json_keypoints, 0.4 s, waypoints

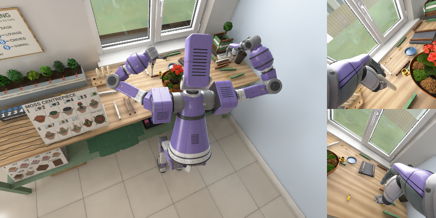R 423 -371 1156, 1 0 -100, 99 14 1, 22, tips 15 21 124, 15 73 125, 6 43 74, -10 40 66. L 463 183 1066, 0 1 -100, -100 4 0, 12, tips 15 -33 125, 24 -60 125, 6 -62 125, -10 -43 56. Base. Camera -457 326 1947, 51 -16 -84, -16 -98 9
{"right": {"points": [421.8, -370.8, 1276.2, 401.8, -374.4, 1156.1, 443.6, -368.3, 1156.4], "thumb": [15.0, 20.8, 124.3], "index": [14.9, 72.7, 125.2], "middle": [6.1, 43.4, 73.9], "ring": [-9.7, 40.0, 65.6]}, "left": {"points": [463.2, 182.8, 1185.7, 446.9, 184.0, 1065.7, 479.3, 182.8, 1065.7], "thumb": [15.3, -33.4, 124.5], "index": [24.2, -60.0, 125.5], "middle": [6.3, -61.7, 125.4], "ring": [-9.9, -42.9, 55.6]}, "base": [0.0, 0.0, 0.000]}

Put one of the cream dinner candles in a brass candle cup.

{"right": {"points": [422.0, -371.0, 1276.2, 402.2, -374.3, 1156.0, 443.6, -368.3, 1156.3], "thumb": [15.5, 21.2, 124.3], "index": [14.6, 72.4, 125.1], "middle": [6.0, 43.5, 74.1], "ring": [-9.7, 40.4, 64.9]}, "left": {"points": [506.8, 112.7, 1185.4, 496.5, 114.8, 1065.5, 516.0, 110.0, 1065.4], "thumb": [17.1, -46.2, 120.7], "index": [22.8, -53.2, 123.4], "middle": [6.1, -55.8, 123.2], "ring": [-9.9, -42.4, 55.7]}, "base": [-0.1, 0.0, 0.000]}
